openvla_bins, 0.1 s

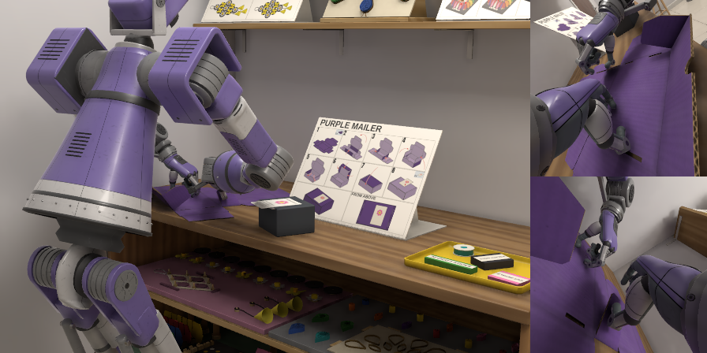R -134 38 2283, 26 61 75, -30 -68 67, 26, tips 16 19 107, 16 75 108, 7 44 74, -10 41 66. L -251 68 2355, 7 97 24, -90 -4 44, 26, tips 17 -18 106, 16 -75 107, 7 -43 74, -10 -41 66. Base. Camera 524, 0 -98 -19

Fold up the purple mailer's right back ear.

127 133 132 113 124 128 67 128 128 128 128 128 128 128 128 128 128 128 128 128 128 128 128 128 128 76 128 128 128 128 128 128 128 128 128 128 128 128 128 128 128
